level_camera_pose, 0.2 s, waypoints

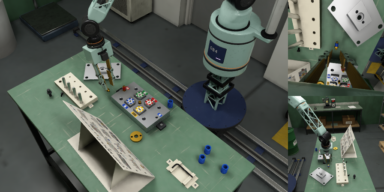R -207 1129 1094, 15 98 -16, 75 -1 67, 35. Base. Camera 1198, -1 75 66, 100 1 0
R448782524515598484575499567035 B500500500

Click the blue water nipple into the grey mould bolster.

R445781527533586462575500567035
